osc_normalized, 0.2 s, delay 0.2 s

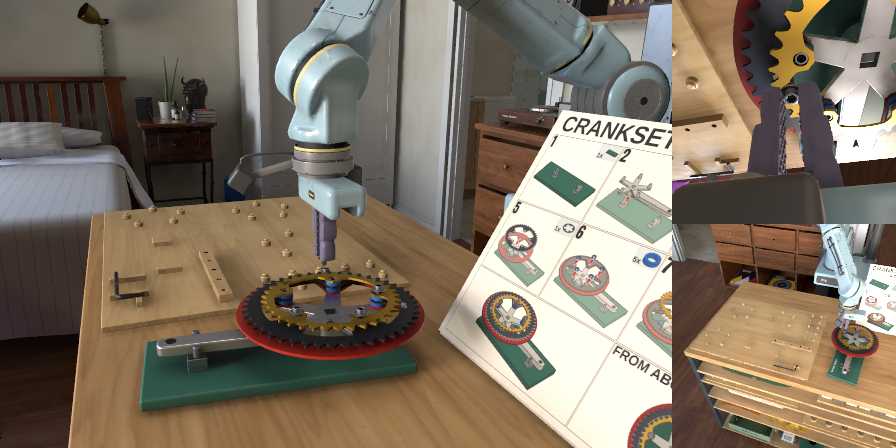R 610 119 939, -1 0 -100, -1 100 0, 9. Base. Camera 822 714 1156, -34 -89 -29, -93 35 1

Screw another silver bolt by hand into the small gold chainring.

[-0.006, 0.011, -0.016, -0.001, -0.001, 0.052, 0.81, 0.000, 0.000, 0.000]
